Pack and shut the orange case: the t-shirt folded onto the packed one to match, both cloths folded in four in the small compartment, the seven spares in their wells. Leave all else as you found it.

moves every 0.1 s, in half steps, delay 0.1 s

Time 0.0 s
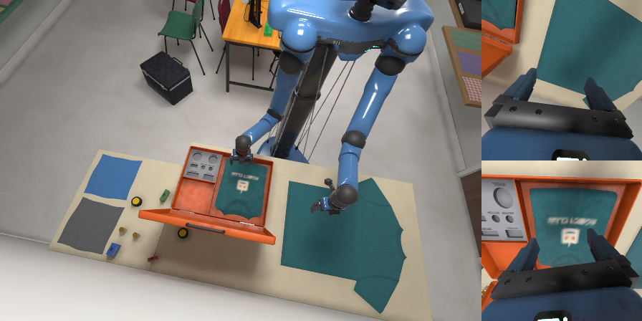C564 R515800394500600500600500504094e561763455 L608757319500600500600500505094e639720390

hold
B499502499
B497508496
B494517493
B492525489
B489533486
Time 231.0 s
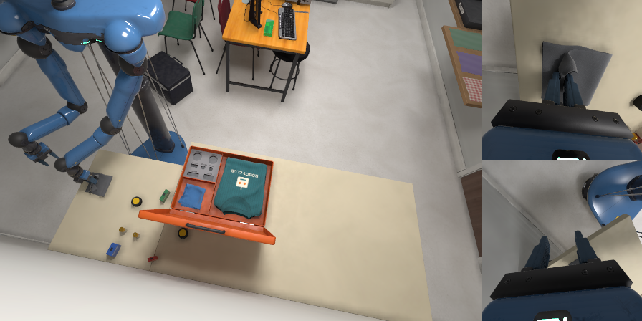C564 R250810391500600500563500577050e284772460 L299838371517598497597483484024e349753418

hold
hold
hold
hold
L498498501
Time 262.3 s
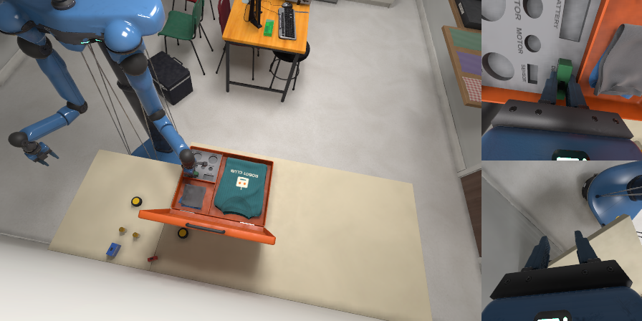C564 R250810391500600500563500577050e284772460 L443833389500600500484500401021e394772452

hold
hold
hold
L500500500500500500515
L500500500500500500510
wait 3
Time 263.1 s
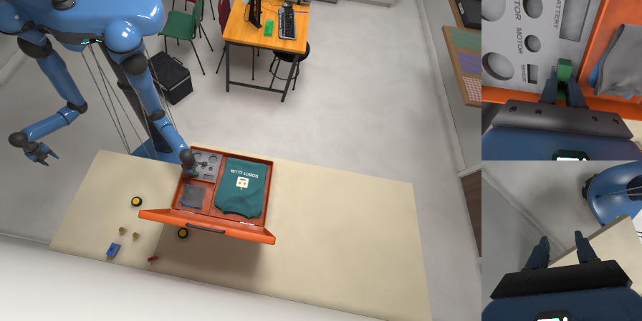C564 R250810391500600500563500577050e284772460 L444833389500600500484500401031e394772452

hold
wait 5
L500488500
L500470500
L500460500
L498458501
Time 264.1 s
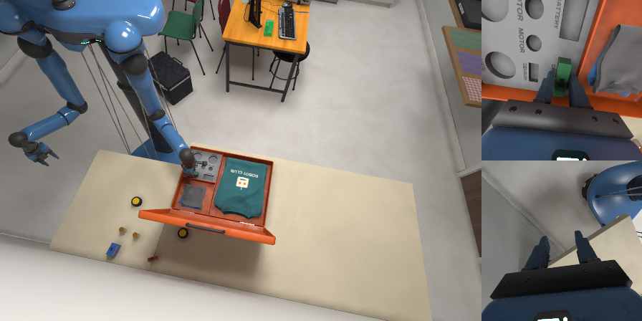C564 R250810391500600500563500577050e284772460 L444829389500600500484500401031e394772452

L500458500
L500460500
L500472500
hold
hold
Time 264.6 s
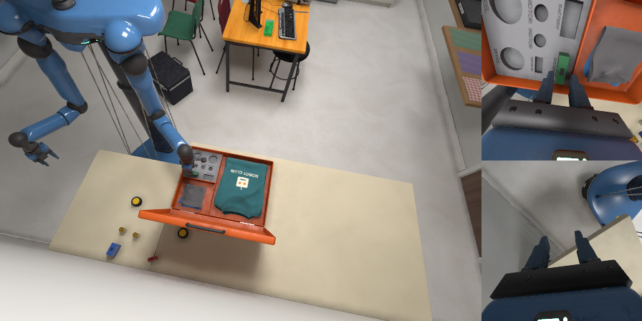C564 R250810391500600500563500577050e284772460 L443820389500600500484500401031e395772451

L501500502
hold
L497498500500500500503
L491494494500494500500
L483490490500490500505
L479488488501488502500
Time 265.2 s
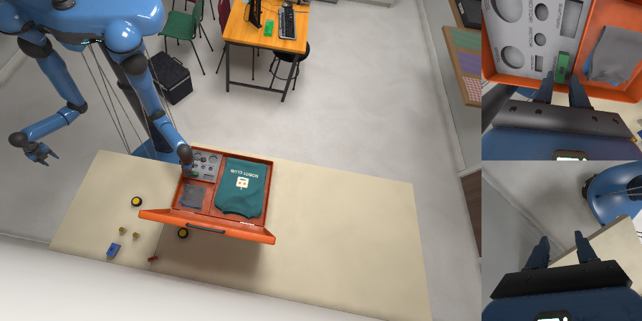C564 R250810391500600500563500577050e284772460 L442819388500600500487500401036e395772451

L477490489501486502503
L478490486500484500500
L472490486500482500503
L470488482500482500500
L467488482500480500504
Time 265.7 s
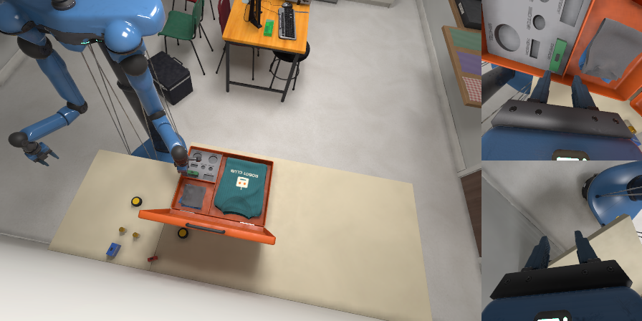C564 R250810391500600500563500577050e284772460 L436816385500600500500500400042e395772451

L463488480500478500500
L459490478500476500504
L455490476498472501500
L453490472498470501505
L449492470500470500500
